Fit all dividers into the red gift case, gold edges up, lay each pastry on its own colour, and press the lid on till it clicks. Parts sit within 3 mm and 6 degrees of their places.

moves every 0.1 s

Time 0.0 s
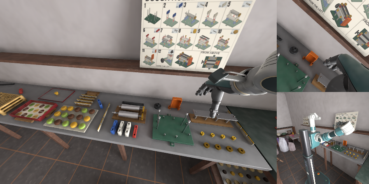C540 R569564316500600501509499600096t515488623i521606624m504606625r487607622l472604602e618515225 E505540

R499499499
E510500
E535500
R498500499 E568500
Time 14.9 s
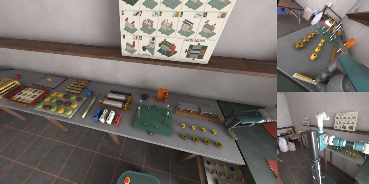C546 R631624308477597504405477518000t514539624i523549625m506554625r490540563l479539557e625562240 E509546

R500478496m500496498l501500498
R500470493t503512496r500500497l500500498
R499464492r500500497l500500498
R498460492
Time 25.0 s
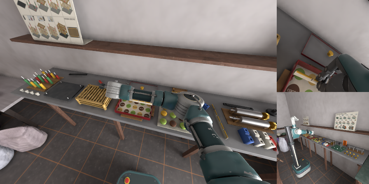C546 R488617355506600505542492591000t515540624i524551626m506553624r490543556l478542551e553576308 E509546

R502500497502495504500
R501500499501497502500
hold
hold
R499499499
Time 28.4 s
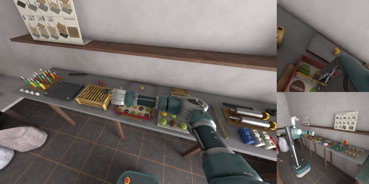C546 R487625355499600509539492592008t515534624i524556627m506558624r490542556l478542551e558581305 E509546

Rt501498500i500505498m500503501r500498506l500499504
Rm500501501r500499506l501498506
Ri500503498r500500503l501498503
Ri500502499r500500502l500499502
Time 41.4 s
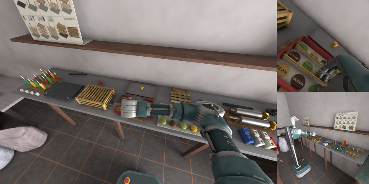C546 R496625340501600509521491597012t515534624i524560625m507560625r490540562l478540556e572582301 E509546

R500482500r500500502l500500502e501488504
R509477503
R523480509r500500502
R536487514499501500500r500500502l501500501
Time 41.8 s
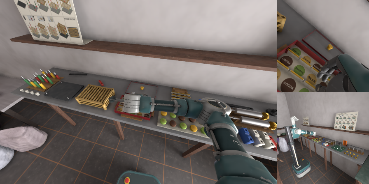C546 R501618342501600509521491597012t515534624i524561625m507560625r490540564l478540558e577577301 E509546

R545494517r500500502
R548498518r500500502l500500501e538490480
R548500518500501500500e536489479
R548499519l500499501
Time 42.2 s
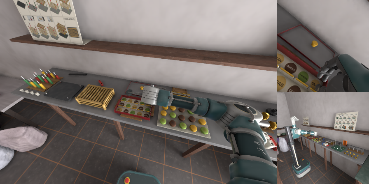C546 R521616350501600508522492597012t515534624i524561625m507561625r490540566l478540559e593573292 E509546

R548499519499501499500
R549499518
R548500518500501500500
R548500518500501500500e521492479
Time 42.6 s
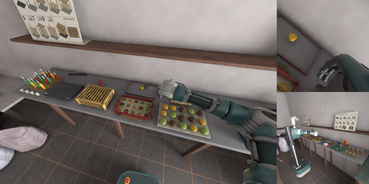C546 R543616358501600507523493597012t515534624i524561625m507561625r490540566l478539560e604571282 E509546

R548499518e517491482
R548499518500502500500e514494484
R548499518e512494486
R548499518500501499500
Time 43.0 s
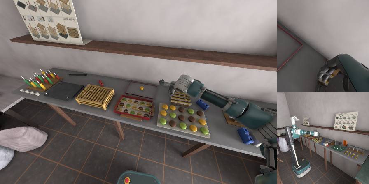C546 R564616366501600506525494597012t515534624i524561625m507561625r490540566l478539560e611567275 E509546

R549500518499501499500
R542503516
R532507512
R519508507
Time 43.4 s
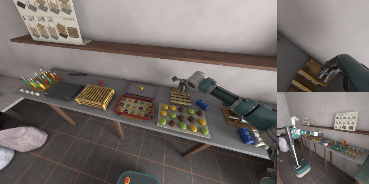C546 R582617373501600505526495596012t515534624i524561625m507561625r490540566l478539560e613567272 E509546

hold
R500500500
hold
hold
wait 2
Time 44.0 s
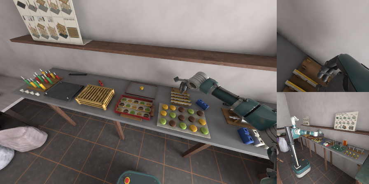C546 R585618374502600505526494596012t515534624i524561625m507561625r490540566l478539560e613567272 E509546

R498499498
hold
hold
R499499499500501500500
hold
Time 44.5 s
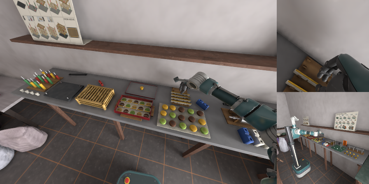C546 R585618374502600505527494596012t515534624i524561625m507561625r490540566l478539560e613567272 E509546

R499500500
R499505500
R499511500
R499513500
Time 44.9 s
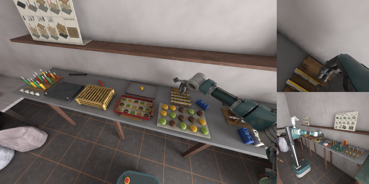C546 R585621374502600505527495596012t515534624i524561625m507561625r490540566l478539560e612568272 E509546

R498511501501500500500
R498507500
hold
hold
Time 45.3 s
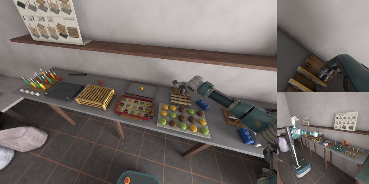C546 R584624374501600506527494596012t515534624i524561625m507561625r490540566l478539560e612570272 E509546

hold
hold
hold
R500498500
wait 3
Rt500504500i500495500m500495500
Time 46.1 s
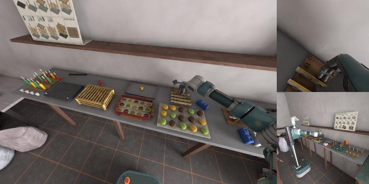C546 R585624374502600506527494596012t515534624i524561625m507560625r490540566l478539560e612570272 E509546

hold
Ri500495500m500495500
Rt499503500i500494500m500495500
Rt499503500i500495500m500495500
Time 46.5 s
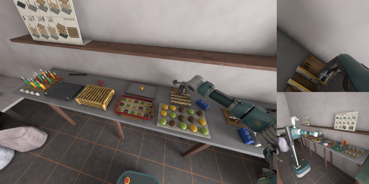C546 R585624374502600506527494596001t515538624i524554626m507554625r490540566l478539560e612570272 E509546

Rt500503500i500495500
R499493499t500501499i499498499m500499499
R498481499t501506498i499497498m499498498r500500499l501500499e502489501
R490475497500497500500t501510496i499496497m499496497r500500497l501500497e502488501
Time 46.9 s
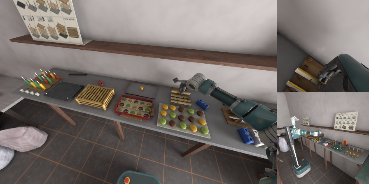C546 R584619374501600506526494596000t515538624i524552625m506553625r490540566l479539559e612568272 E509546

R476479493500491500500t501512496i499496498
R464488491500486500500r500500497
R460494490501483499500t501510497r500500497l501501497
R458499489501482500500t501509497i499495498m500495498
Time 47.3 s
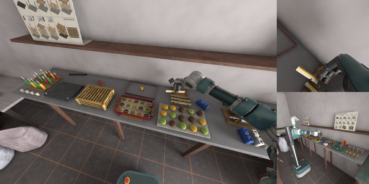C546 R569615371501600507505493600000t515540624i524552625m506553625r490540562l479539556e612566273 E509546

R457500489501482500500r500500497
R457499489501482500500r500501497l500500498e496500506
R457499489500482500500e495498508
R458499489500482500500r500501497l500500498
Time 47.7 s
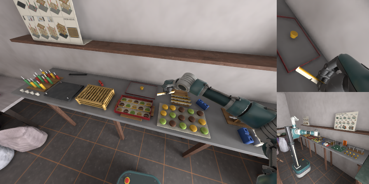C546 R551614367499600508478492597000t515539624i524552625m507553625r490541559l479540553e611566275 E509546

R457500489500481500500
R458500489501482500500
R458499489501482500500r500501499l500501499
R458499489500482500500
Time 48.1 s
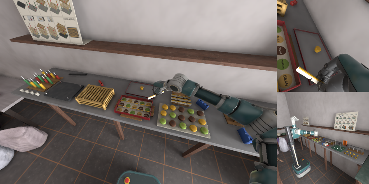C546 R533614362498600508452491587000t515539624i524552625m507553625r490541557l479540552e607567280 E509546

R457499489500482500500e487499515
R457500489501482500500r499501499l500501499
R458500489501482500500
R458499489501482500500
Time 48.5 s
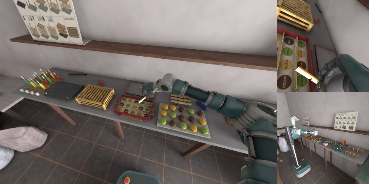C546 R514614358496600509430491571000t515539624i524552625m507553625r490542556l478542551e600568287 E509546

R458499489500482500500
R458499489500482500500
R458499489501482500500
R458500489501482500500e475500517
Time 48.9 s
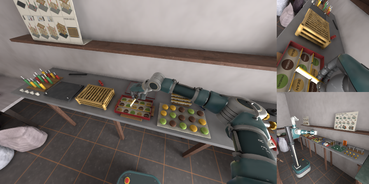C546 R496614354494600508413491549000t515539624i524552625m507553625r490542556l478542551e591569295 E509546

R458500489501481500500
R461503490501483500500
R468509491500485500500
R479509494500489500500
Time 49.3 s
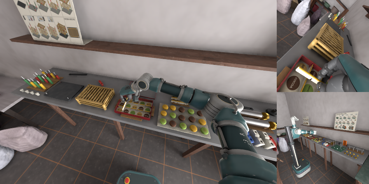C546 R481617350493599507404491526000t515539624i524552625m507553625r490542556l478542551e580571301 E509546

R491504497
hold
hold
R499500499
hold
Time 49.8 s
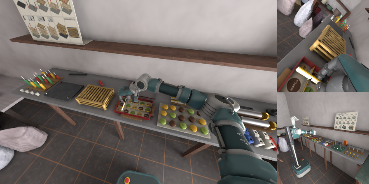C546 R480618350492599507404491525000t515539624i524552625m507553625r490542556l478542551e578572302 E509546

R498501499
hold
hold
hold
R498499500501501499500
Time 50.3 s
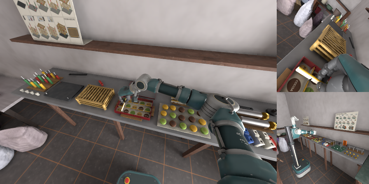C546 R480618350492599507404491525000t515539624i524552625m507553625r490542556l478542551e578572302 E509546

R497500501502502499500
R497501501
R498503500
R499504498
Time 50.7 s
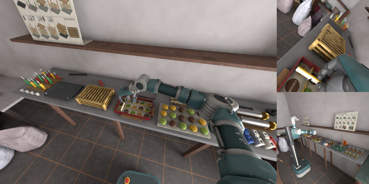C546 R480619351493599509404491526000t515539624i524552625m507552625r490542556l478542551e577572302 E509546

R499504497
R499505498499500500500
R499507500497500501500
R499509501496500501500
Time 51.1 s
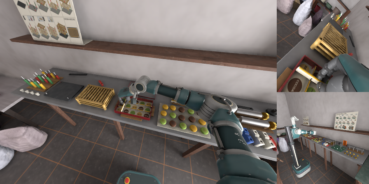C546 R480621350492600506404491526000t515539624i524552625m507553625r490542556l478542551e577574302 E509546

R499510501497500501500
R499510500
R499508499
R499505499
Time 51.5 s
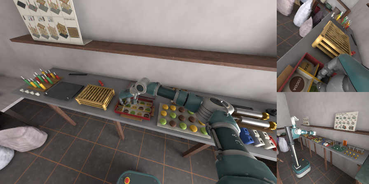C546 R480625351491600504404491527000t515539624i524552625m507552625r490542556l478542551e576576301 E509546

hold
Rt502510496i499496499m499495497r500501500
hold
Rt501508497i499497499m499496498
Rt500503500i500499500m500499500r500499500
Rt500499500i500501499m501501500
Rt500499500m501501500
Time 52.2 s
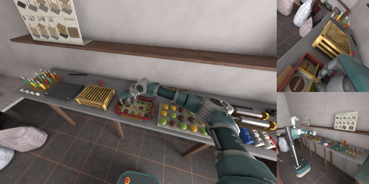C546 R479625351491600504404491527000t515538624i524552625m507553625r490542556l478542551e576576301 E509546

Rt500498500i500502500m500502500
Rt500498500i500503500m500503500
Rt500495500i500507500m500506500r500500501l500499501
Ri500506500m500506500r500498503l500499503
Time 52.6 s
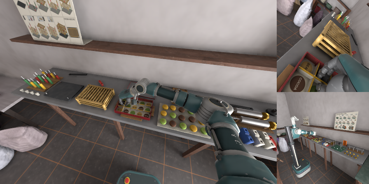C546 R480626351491600504404491527005t515536624i524556625m507556625r490542556l478541551e576577301 E509546

Rt500498501r500499506
Rt500499501i500502501l501499506
R499498499r500500503l501500504
R500488499r500500502
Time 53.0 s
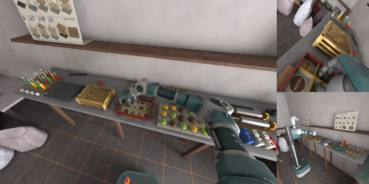C546 R480626351491600504404491527013t515533625i524560625m507561625r490541562l478540556e576576301 E509546

R503477500500501500500r500500502l500500502e504485503
R514477502500506499500r500500502
R527484504500512499500r500500502
R536491505500515500500r500500502l500500501
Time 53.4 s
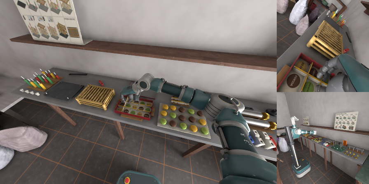C546 R486617352493600504407492535013t515533625i524560626m507561625r490541564l478540558e582570300 E509546

R540496505499517500500
R540499505499518500500l501499501
R539500506500518500500
R539500506500518499500e525494482
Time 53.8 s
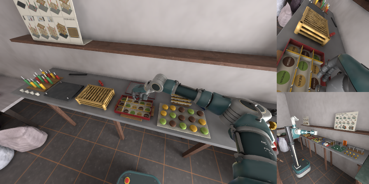C546 R504616354493600506419491558013t515533625i524560626m507561625r490541566l479539559e594569292 E509546

R540500505499518499500
R540499506500518499500
R540499506500518499500
R539499506500517500500
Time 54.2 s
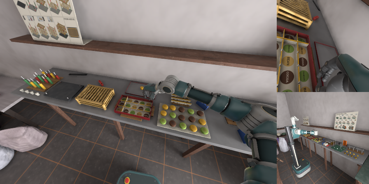C546 R522616357495600507438492578013t515533625i524560626m507561625r490541566l479539559e604567284 E509546

R539499506500517500500
R540499505499518499500
R540499505499518499500e513495485
R539500506500518499500
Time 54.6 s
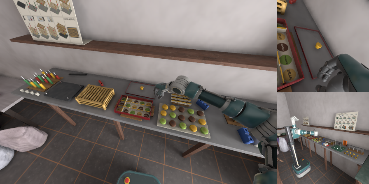C546 R540616360497600506461493592013t515533625i524560626m507561625r490541566l479539559e610566276 E509546

R539499506500518499500
R540499506500518500500
R540499506500518500500
R540499506499518499500
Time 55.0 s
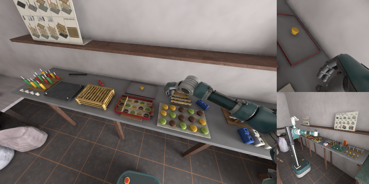C546 R558615362499600507488493599013t515533625i524560626m507561625r490541566l479539559e614566271 E509546

R539499506499518499500e505495493
R539500506500517499500
R539500506500517499500
R533505504500516499500
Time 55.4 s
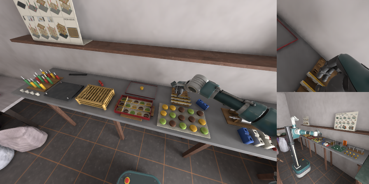C546 R575616365501600506514494599013t515533625i524560626m507561625r490541566l479539559e616565268 E509546

R525508503500513499500
R513506501500508499500
R503502500
R499500499500500500500
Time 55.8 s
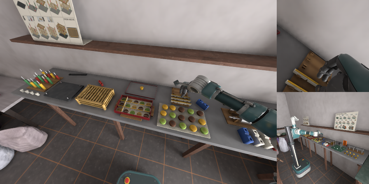C546 R583618366502600506527494596013t515533625i524560626m507561625r490541566l479539559e616566267 E509546

hold
hold
R498505501
R498511503
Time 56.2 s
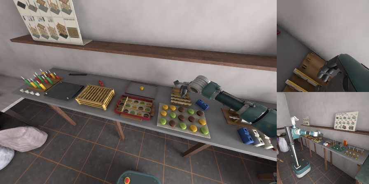C546 R583619366502600505526494596013t515533625i524560626m507561625r490541566l479539559e616566267 E509546

R498514502501499500500
R498511500
R499506498500500500500
hold
